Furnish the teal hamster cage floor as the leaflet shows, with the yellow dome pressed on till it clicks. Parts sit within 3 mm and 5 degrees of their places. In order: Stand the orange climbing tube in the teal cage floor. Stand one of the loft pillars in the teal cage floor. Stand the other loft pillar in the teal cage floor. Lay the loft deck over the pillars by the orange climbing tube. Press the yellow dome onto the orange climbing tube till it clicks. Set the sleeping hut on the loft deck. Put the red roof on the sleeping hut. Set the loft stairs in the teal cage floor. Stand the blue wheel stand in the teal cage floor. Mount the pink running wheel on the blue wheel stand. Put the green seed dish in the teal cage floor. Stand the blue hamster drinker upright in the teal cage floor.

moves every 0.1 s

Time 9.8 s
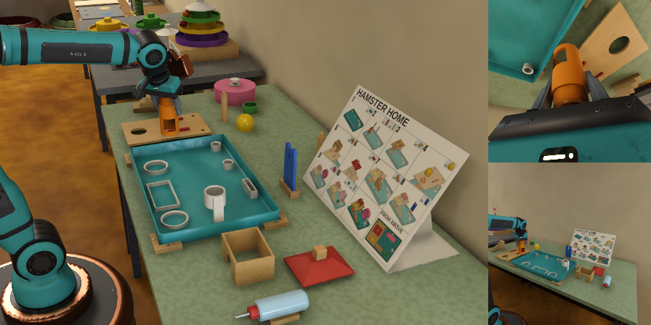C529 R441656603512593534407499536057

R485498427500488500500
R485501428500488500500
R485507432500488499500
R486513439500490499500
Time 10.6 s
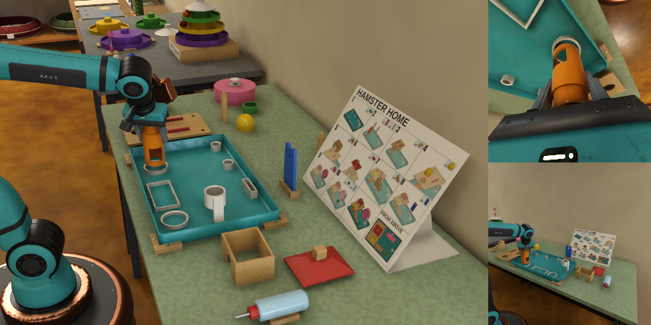C529 R435664571507593537402500517057

R500506499
hold
hold
R499500499
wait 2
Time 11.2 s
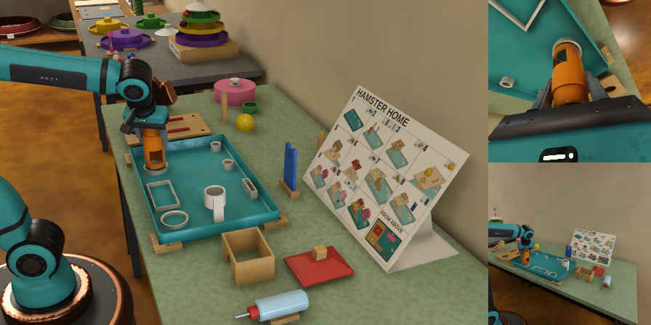C529 R435665571507593537402500518057

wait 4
R499499500
hold
hold
R500500501
R500501502
R499503502
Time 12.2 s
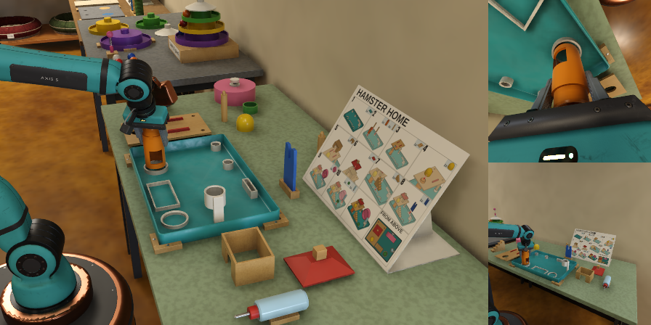C529 R435665572507593537402500518057

R499503501501500500500
R499504500
R500505500
R500506500
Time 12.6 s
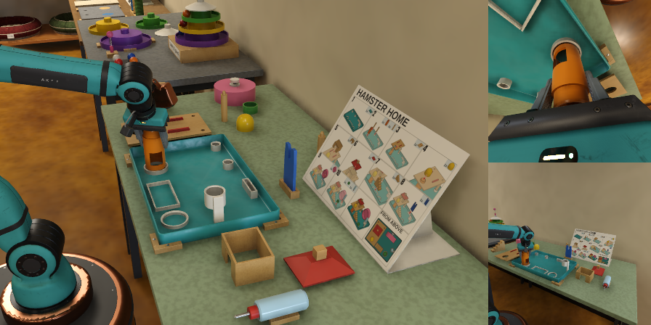C529 R435667572507592537402500518057

R500506499
R499506499
R499506499
R499505500
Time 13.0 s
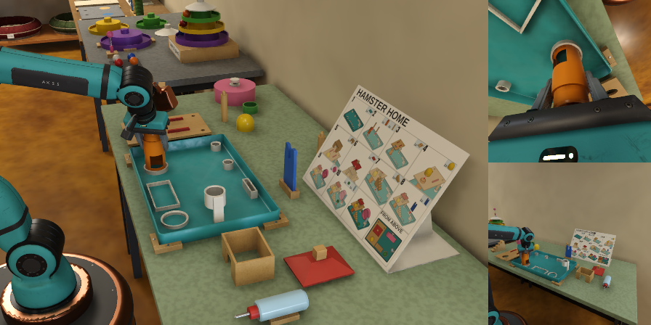C529 R435669572507592537402500518057

R499504500
hold
hold
R500499499
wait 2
R499499500
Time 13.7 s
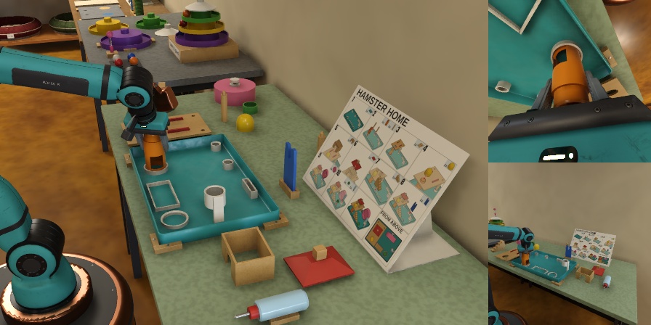C529 R435669572506593537402500518057

R499499500500500500514
hold
hold
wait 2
R499491499
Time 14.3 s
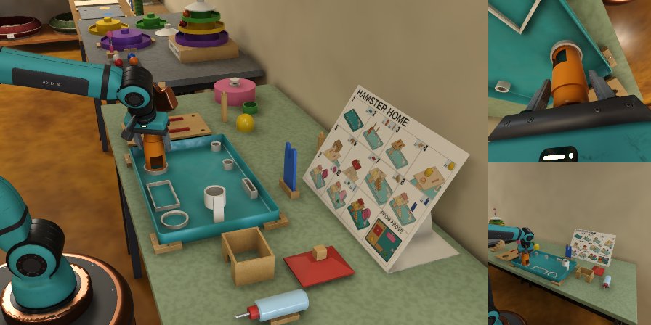C529 R435669572506593537402500518071

R500481499
R501463499
R504447499500501500500
R513437500500503499500
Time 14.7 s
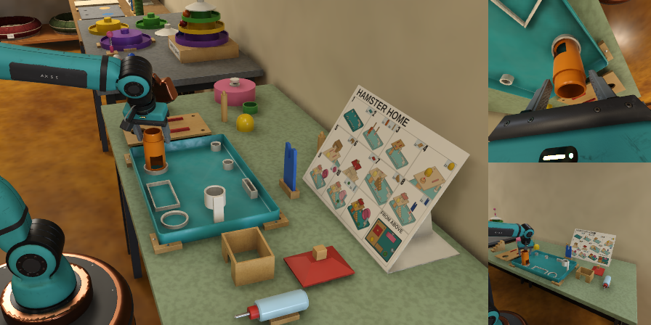C529 R435660572507593537402500518071

R523434500500506499497
R538442501500510499500
R551452501500514498497
R563467501500517497500
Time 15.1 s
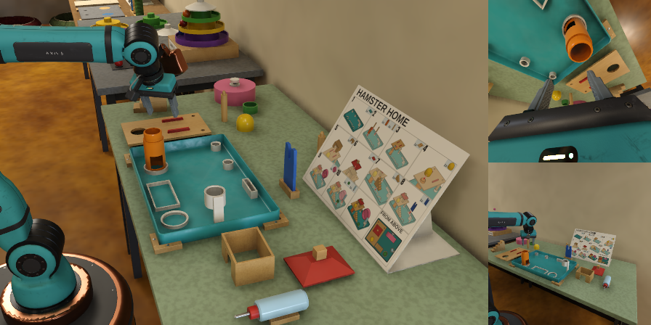C529 R445641572511593536404501527065

R571481501500518497500
R575493502501519496500
R576502502501520496496
R576507502502520495500
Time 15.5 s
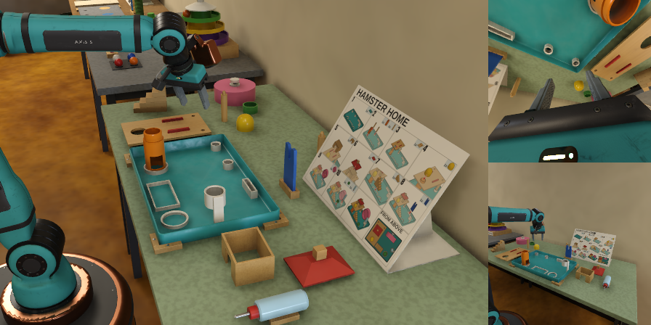C529 R469637573521592533411504546061

R575509501502520495497
R575509501503520495500
R576509501504520495500
R576509502504520495500
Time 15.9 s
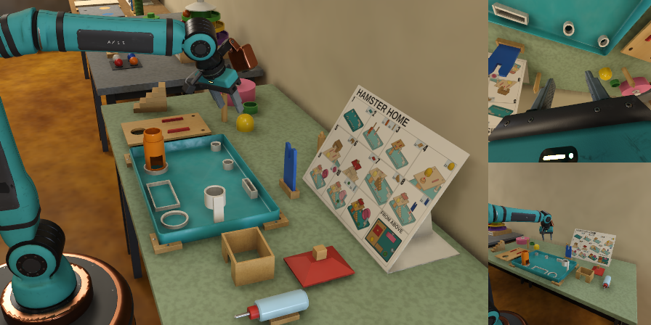C529 R493640574532590530424506565058

R576509502505520494495
R575510502505519494500
R575510502506519494500
R575510502506519494500
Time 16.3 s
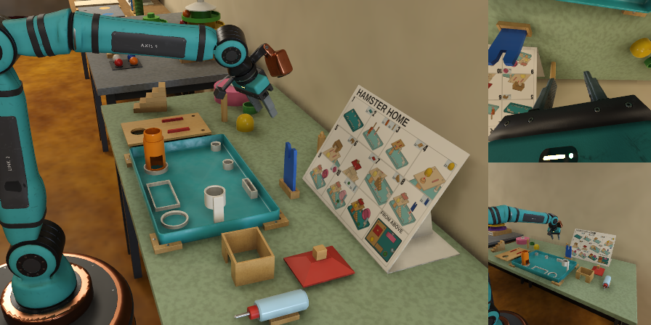C529 R517643575543586527440505580053

R574512502506519493496
R571514502507518493500
R566516502507516493500
R553517501506513495500
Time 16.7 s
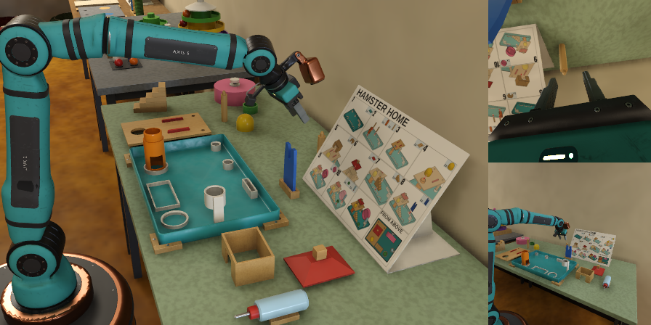C529 R541647576553582523457502590049

R539517501504509496500
R523514501502506497500
R511509501
R503505500
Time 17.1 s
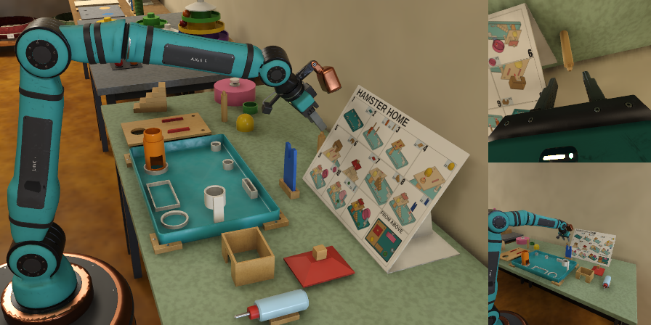C529 R551653576557579521465500594049

R500502500
hold
hold
hold
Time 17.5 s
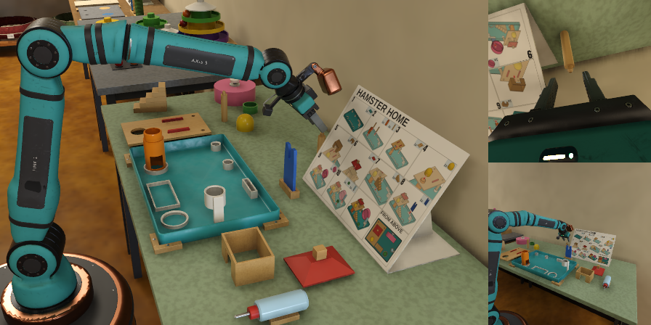C529 R552654576558579521466500594049

hold
hold
hold
R498498501
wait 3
R500506501
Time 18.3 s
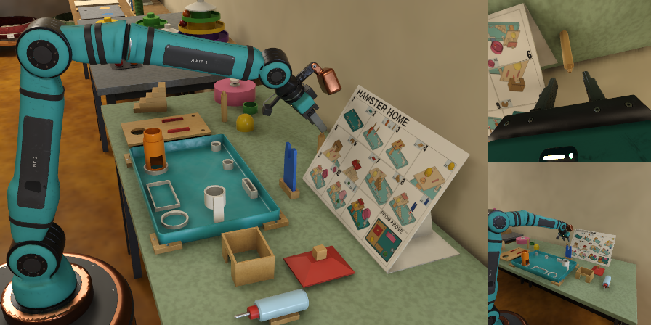C529 R552654576558579521466500594049

R502515502
R505527504
R507534505
R508537505
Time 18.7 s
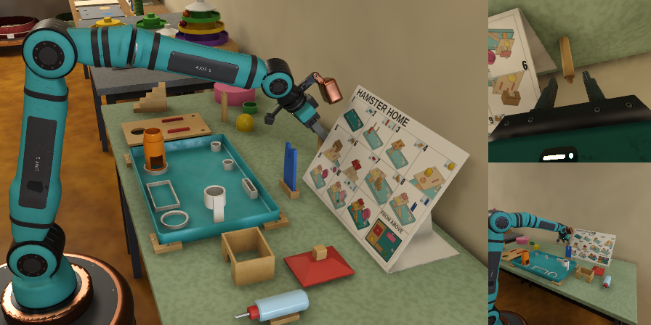C529 R554662578558579521465500594049

R508535504
R507529503
R505522502
R502514501
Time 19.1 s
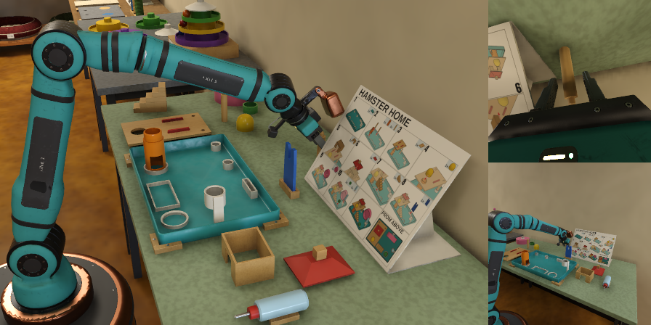C529 R556672579558579521466500594049

R501509501501500500500
hold
hold
hold
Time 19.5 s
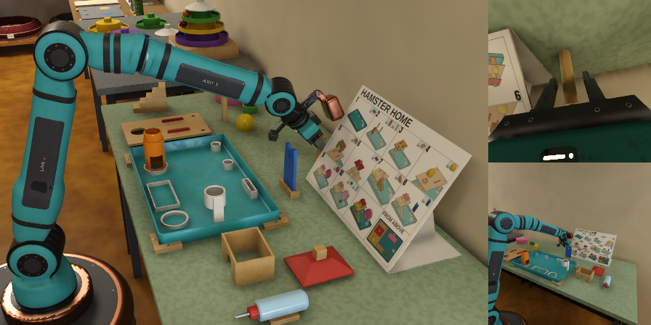C529 R556674579558578521465500594049

R499499500500500501460
R499499500500500500460
R499499500500500500462
hold
hold
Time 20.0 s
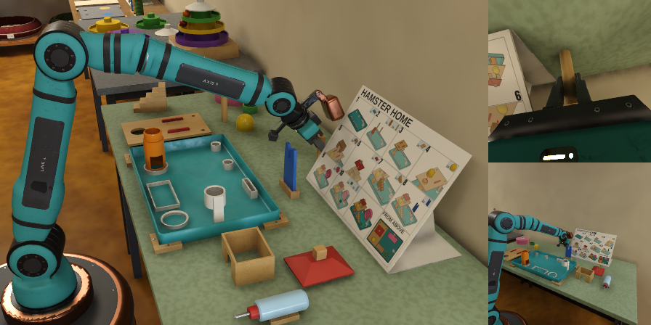C529 R556674579558579521465500594021

hold
R497489500
R491479500
R476470499
R458468497
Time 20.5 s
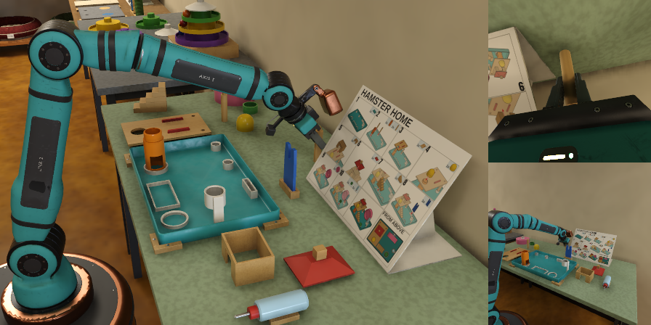C529 R553668578558579521465500594021

R443472496
R434479496
R430485496
R429489496
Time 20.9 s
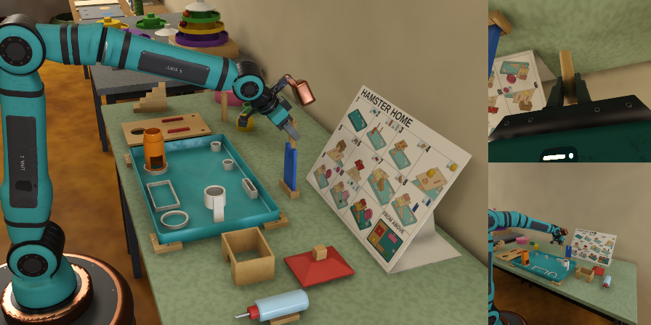C529 R532662577559578521466500594020

R428491495500500501500
R428493495
R428495495
R428497496
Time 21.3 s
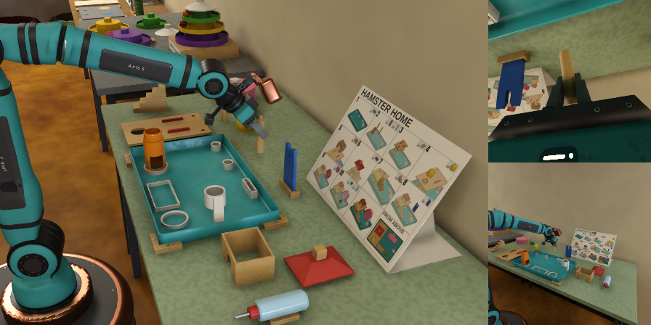C529 R510660575558578521466500594020

R432500496
R439504496
R455511497
R472515498
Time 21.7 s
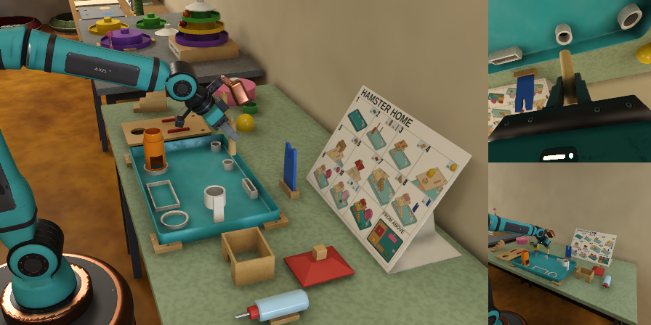C529 R491662573558578521466500594020

R487515499
R495510499
R498505499
hold
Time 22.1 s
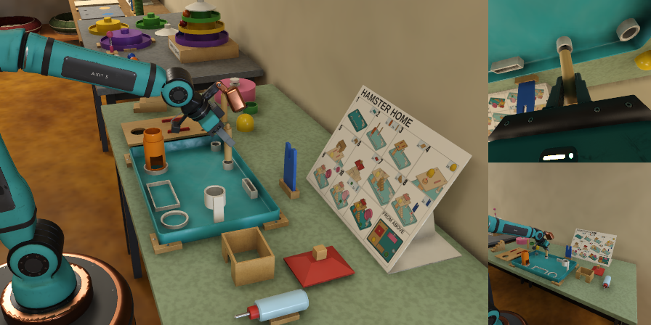C529 R489665573558579521466500594020

hold
R499499500
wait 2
R499499500
R499500500501500500500
R498502501
R498503500
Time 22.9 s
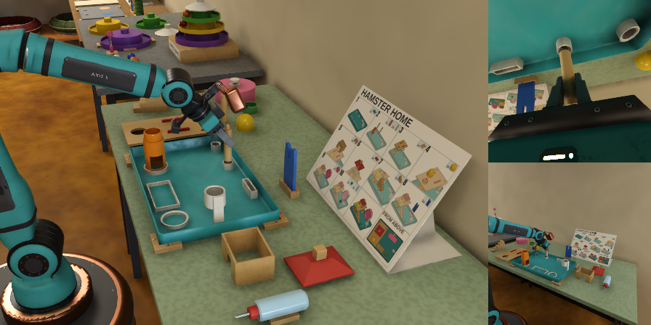C529 R489666574558579522466499594020

R499504500
R499505500
R499506500
R499506500
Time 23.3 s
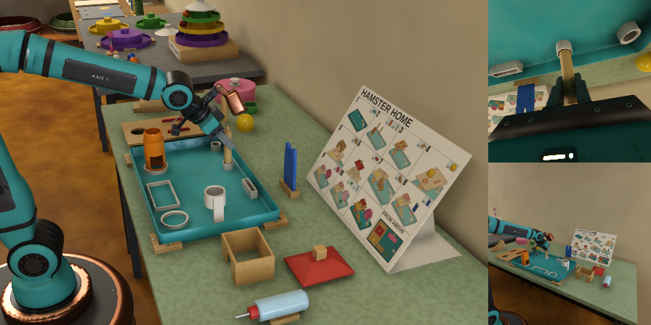C529 R489668574558579522466499594020

R499506499
R499506500
R499506500
R499506500
